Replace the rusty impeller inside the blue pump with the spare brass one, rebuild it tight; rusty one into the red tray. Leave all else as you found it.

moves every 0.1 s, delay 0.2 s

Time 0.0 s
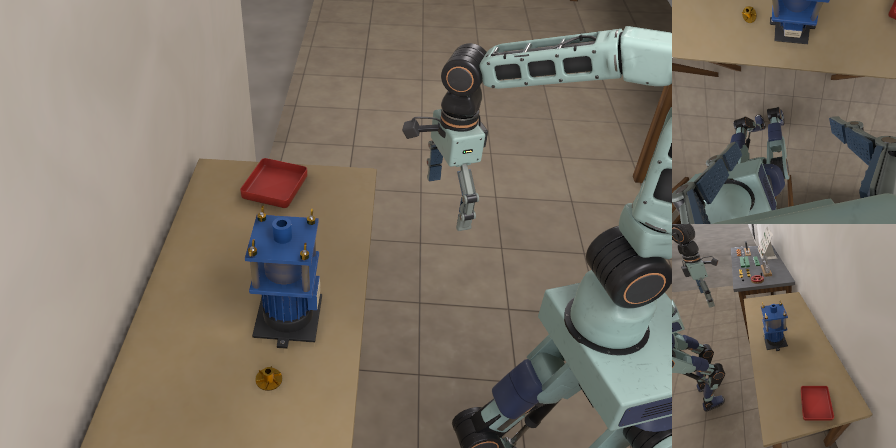C541 R547708504500600501474499596138e626617468

hold
B500499500
B501496500
B502491500
B503487500
B504483500
B505479500
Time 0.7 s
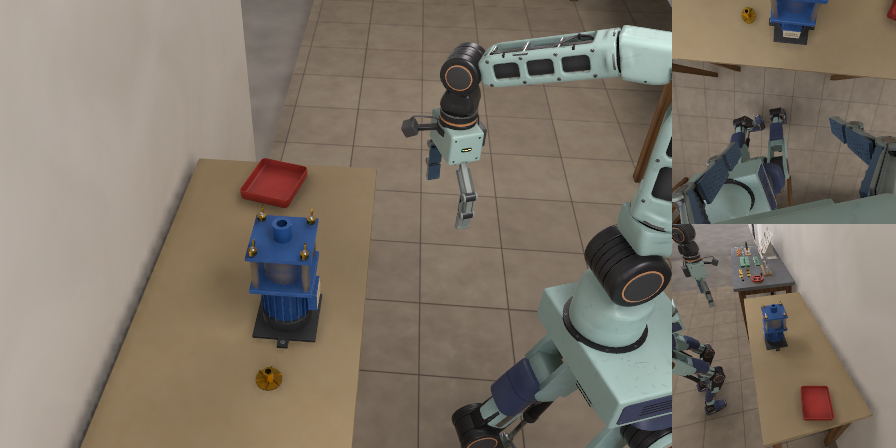C541 R547708506500600501474499596138e625617470

B506475500
B507472500
B508469500
B508467500
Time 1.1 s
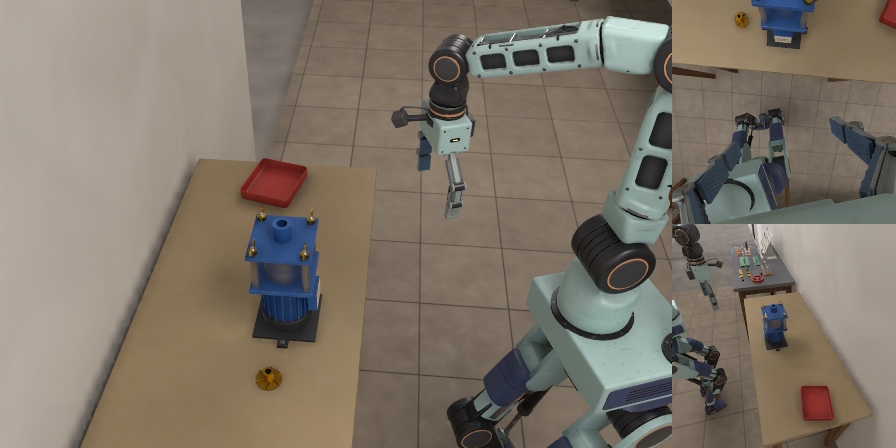C541 R542708514500600501474499596138e621617478

B508465500
B509465500
B509464500
B509462500
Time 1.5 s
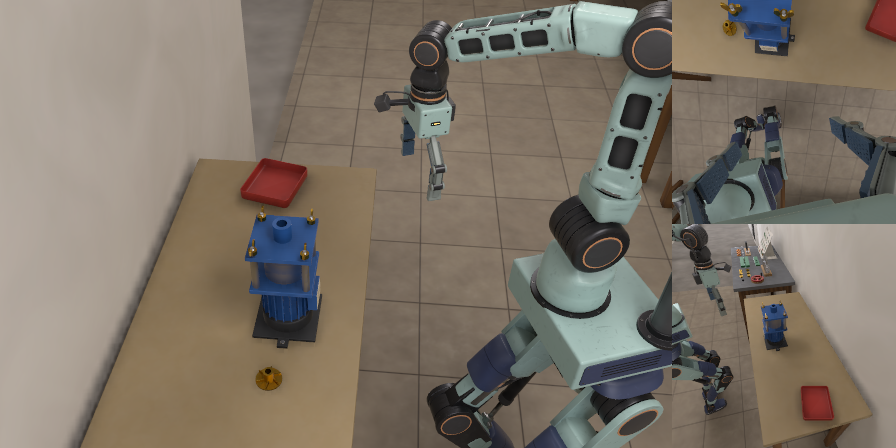C541 R534708529500600501474499596138e611617494

B509462500
B509463500
B509464500
B508466500
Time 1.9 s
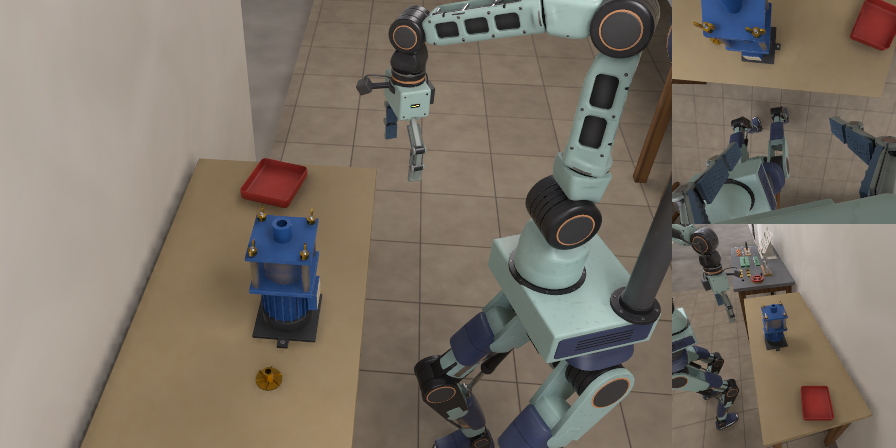C541 R526708544500600501474499596138e603617509

B508468500
B507470500
B507472500
B506476500
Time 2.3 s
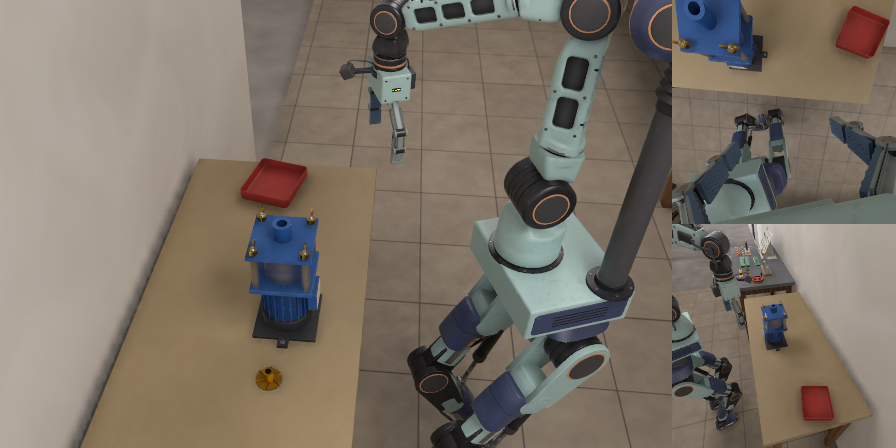C541 R520708555500600501474499596138e598617519

B505480500
B504484500
B503487500
B502492500
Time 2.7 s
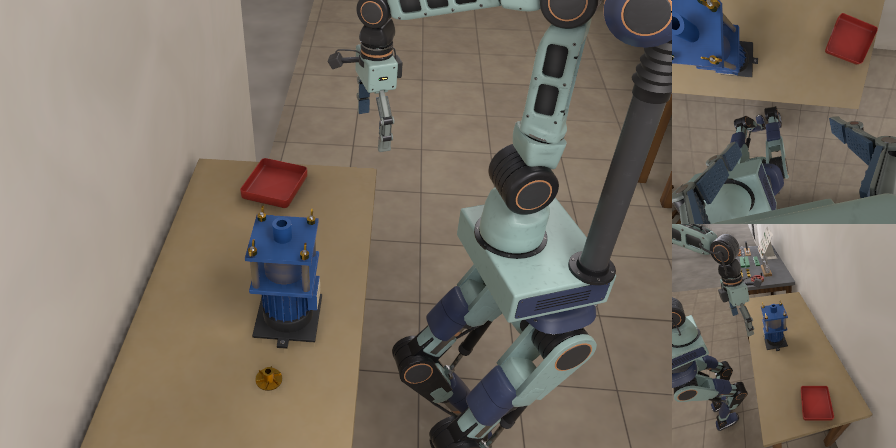C541 R514708565500600501474499596138e593617529

B501496500
hold
hold
R499495498
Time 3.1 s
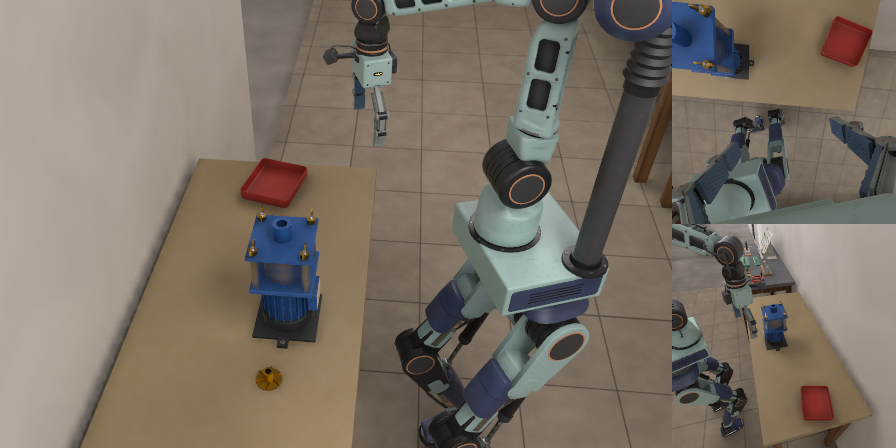C541 R512708569500600500474499596138e591617533

R496489493499501500460
R489487482499504500460
R482489470500506500460
R475494457500509499460
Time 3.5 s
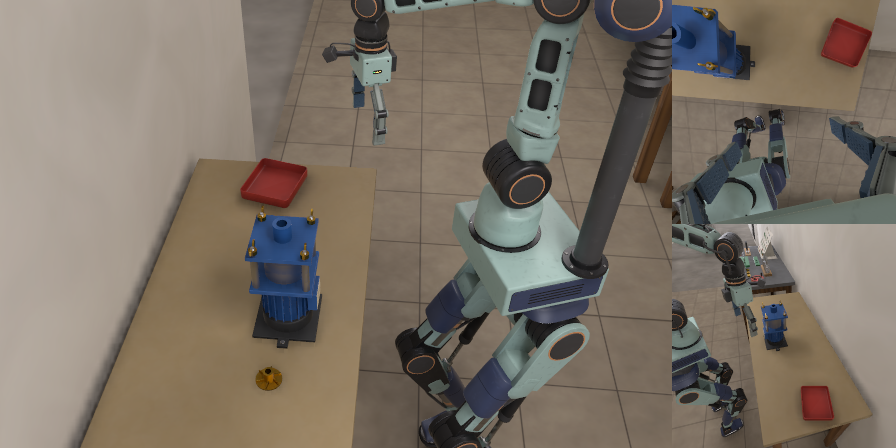C541 R512705567500600500474500597138e591617533

R471501450500512499460
R469507449500513500460
R469512449500513501464
R472517453500512501500
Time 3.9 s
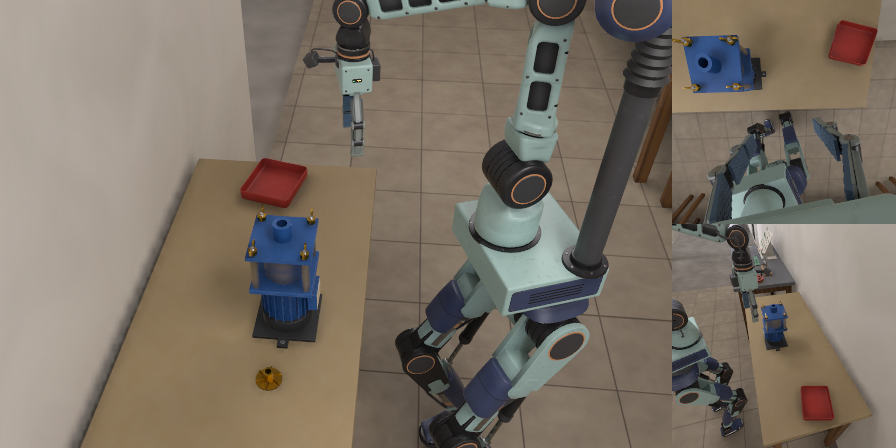C541 R500703547501600500490500600082e583617530

R476520460499510500500
R483522471499507500500
R488522481499505501500
R494517490
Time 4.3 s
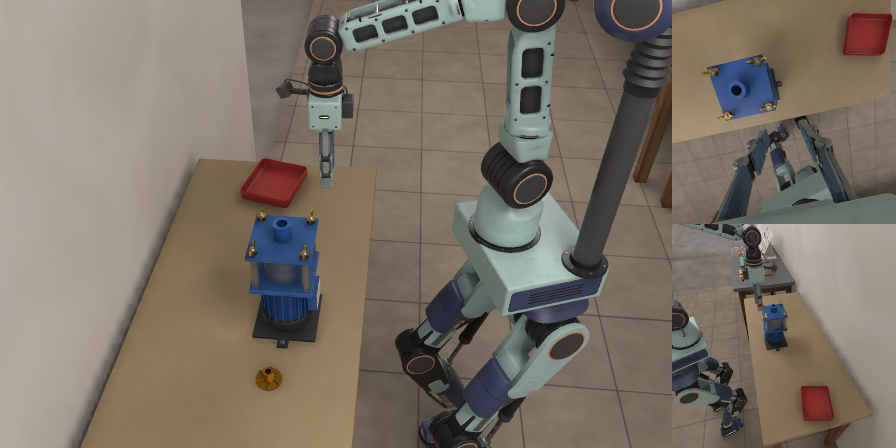C541 R489711528501600500507499600053e572617525

R498511496
R500506499
hold
hold
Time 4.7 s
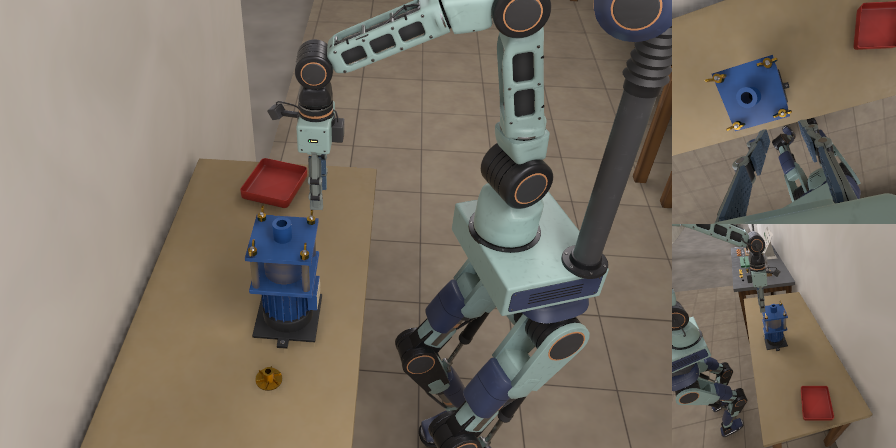C541 R486718524500600500510500600053e569618524

hold
hold
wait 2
R497504501
R493510502
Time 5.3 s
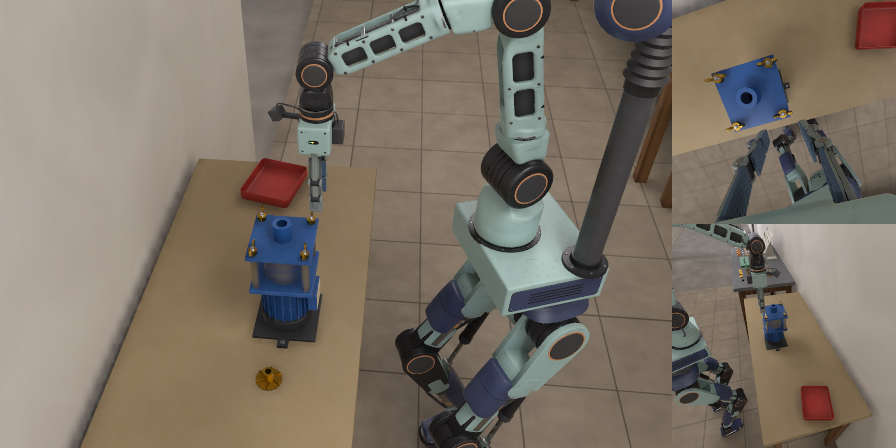C541 R486718524500600500510500600053e569618524

R490518502500499500500
R490524502
R494524501
R498520500
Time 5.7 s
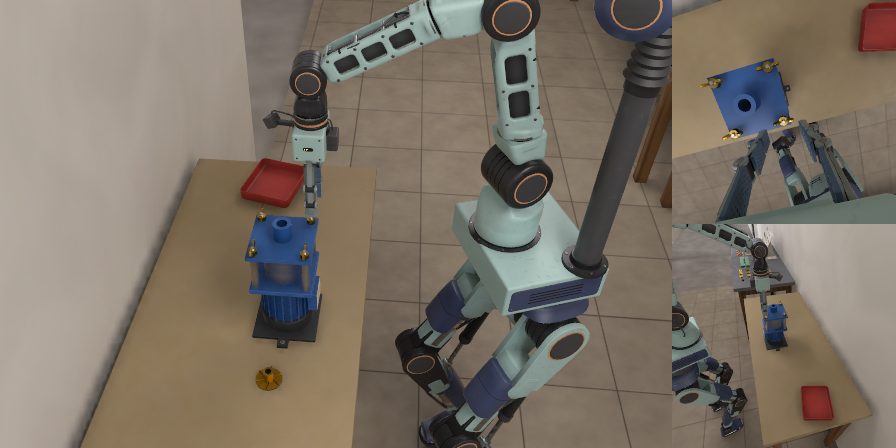C541 R483725525500600500509500600053e563619522

R500514500
R500509500
R500505500
hold
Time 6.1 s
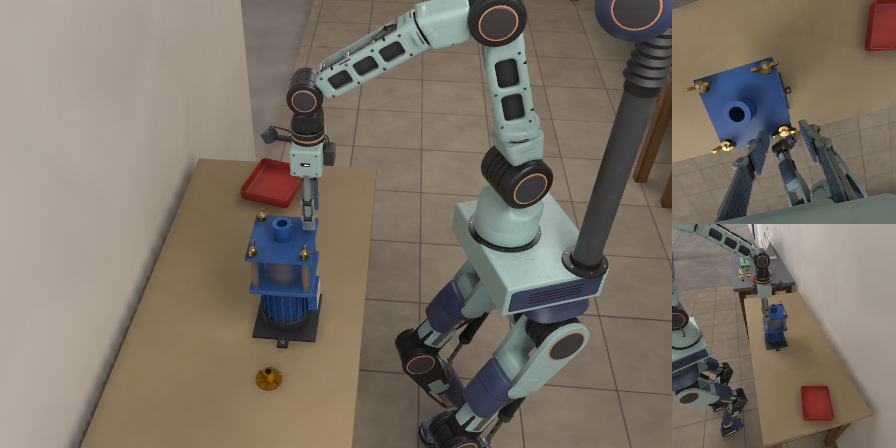C541 R482731525500600500509500600053e560620521

hold
R500499500500500500476
hold
R500500500
hold
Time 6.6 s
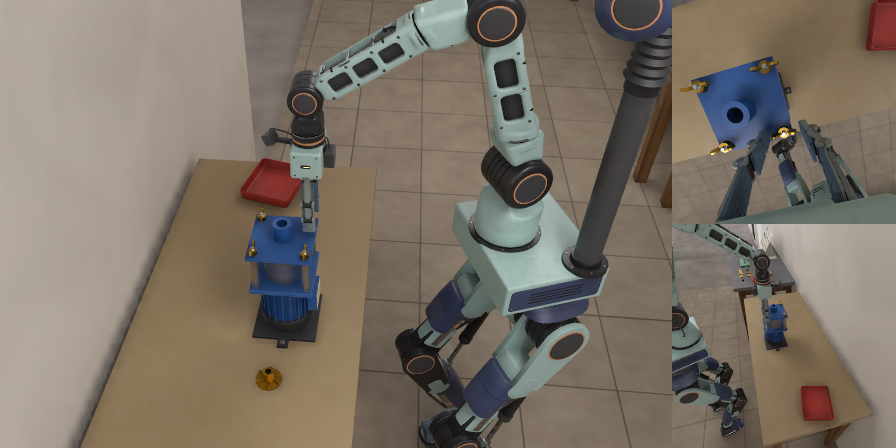C541 R482732525500600500509500600053e560620521

hold
hold
hold
hold
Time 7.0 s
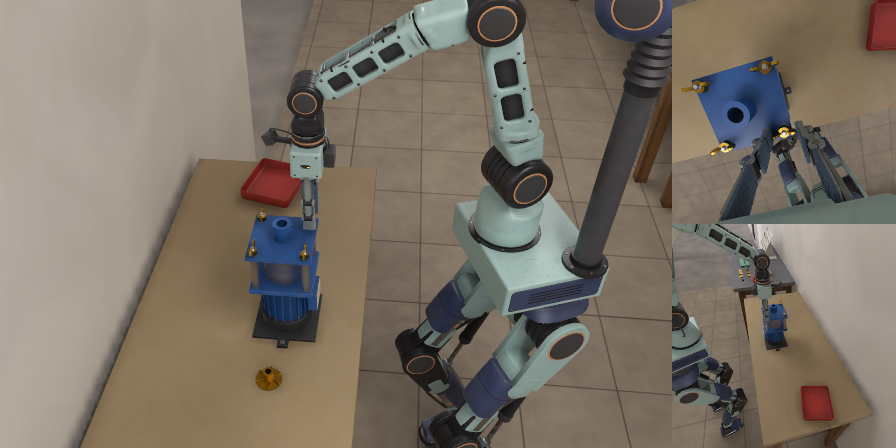C541 R482732525500600500509500600040e560620521

R500500500500484500500
R500500500500467500500
R500500500500457500500
R500500500500452500500
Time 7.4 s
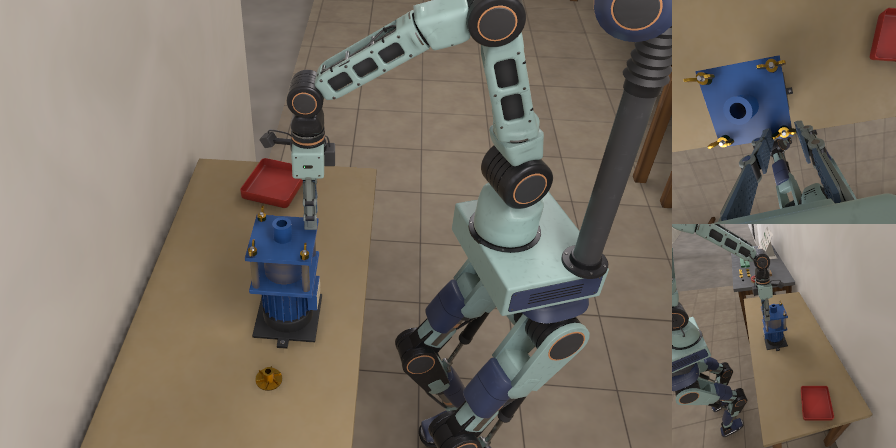C541 R482732525500600500492500600040e560620521

R500500500500449500500
R500500500500449500500
R500500500500449500500
R500500500500449500500
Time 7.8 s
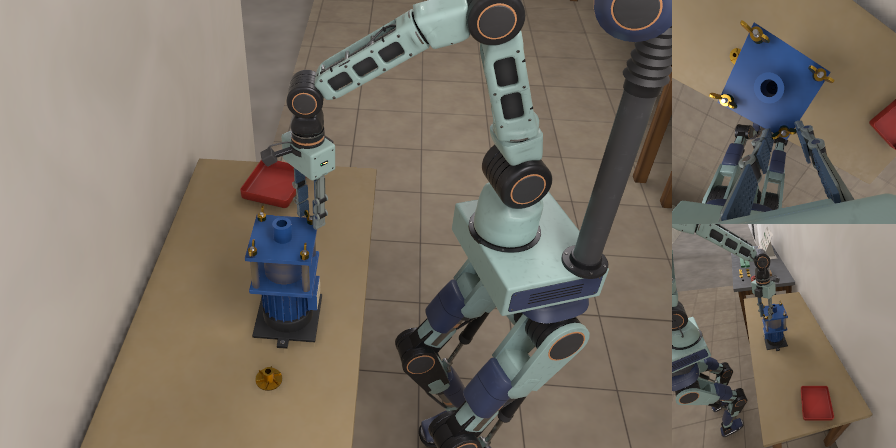C541 R482732525500600500422500562040e560620522

R500500500500449500500
R500500500500448500500
R500500500500449500500
R500500500500449500500
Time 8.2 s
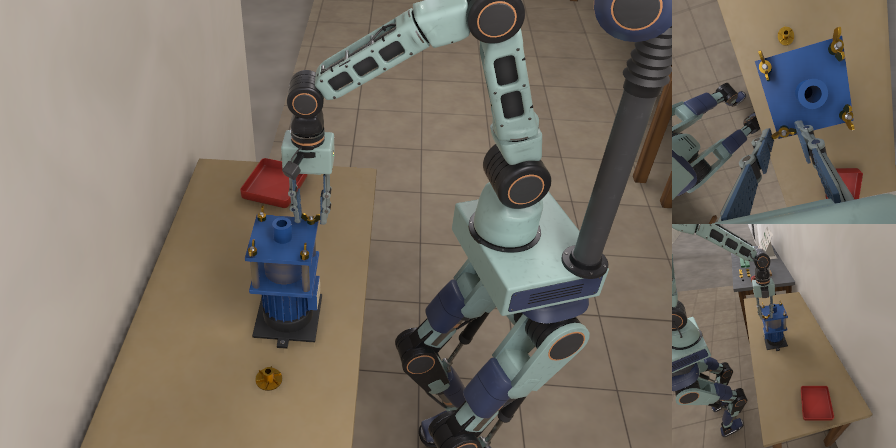C541 R482732525500600500401500490040e560620524

R500500500499449500500
R500500500499449500500
R500500500500449500500
R500500500500453500500
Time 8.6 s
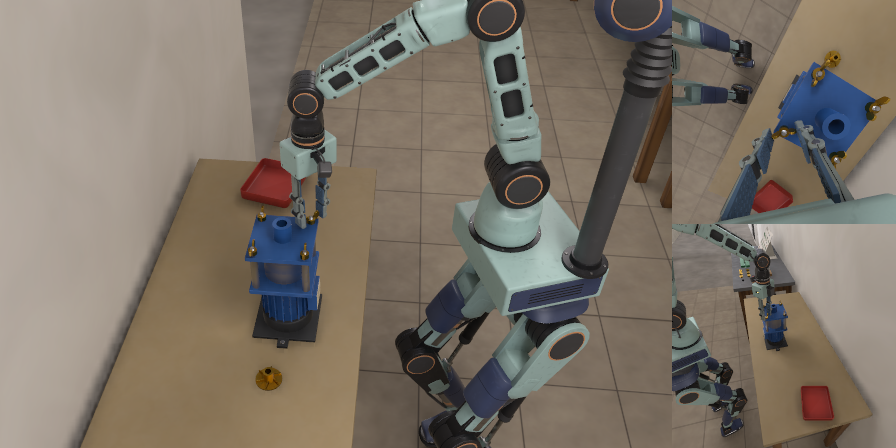C541 R482732525500600500437500423040e560620525

R500500500500466500500
R500500500500481500500
R500500500500490500500
R501501500500491500500e500500506
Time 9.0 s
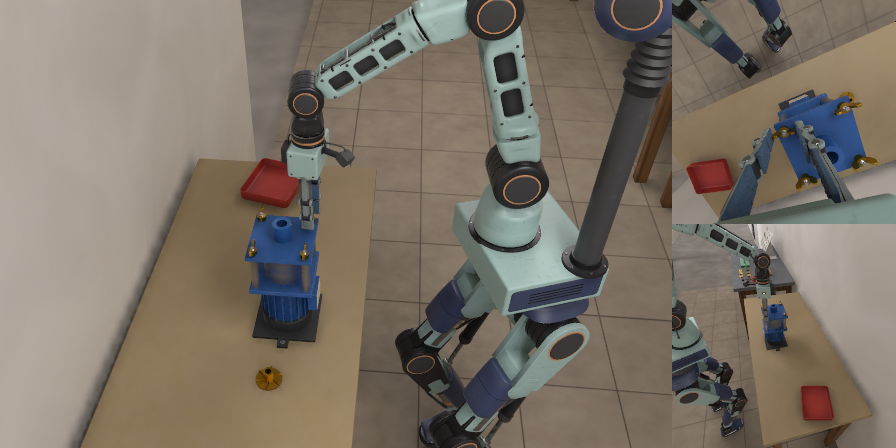C541 R482732525500600500481500402040e560620526

R501501500500491500500e500500515
R501501500500491500500e499501520
R501502500500491500500e498502521
R501502500500491499500e498503522
